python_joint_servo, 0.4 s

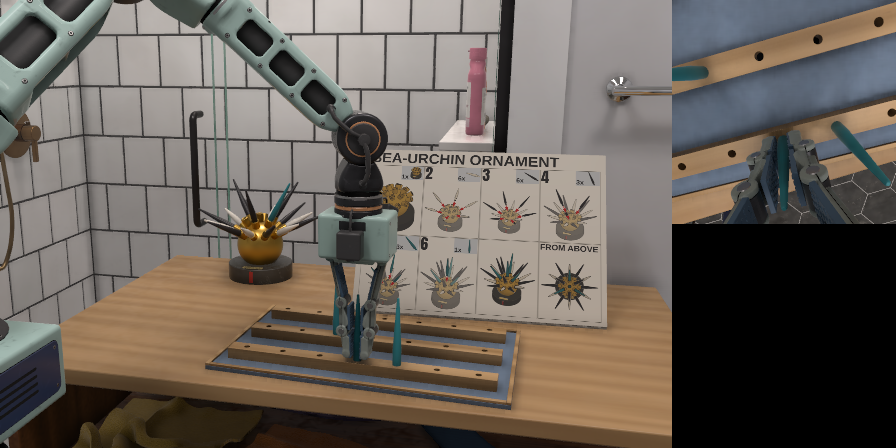R joints 22 42 -35 100 31 47 -66, 371 -373 49, -1 0 -100, -8 -100 0, 11. Torso joints 374. Base. Camera -542 -535 425, 95 20 -22, 21 -98 0
arm.servo_j([0.376, 0.741, -0.608, 1.754, 0.540, 0.823, -1.158])
arm.gripper.move(0.011)
torso.move(0.374)
base.move(0.000, 0.000, 0.000)

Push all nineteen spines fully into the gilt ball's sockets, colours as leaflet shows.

arm.servo_j([0.350, 0.677, -0.643, 1.738, 0.489, 0.896, -1.120])
arm.gripper.move(0.000)
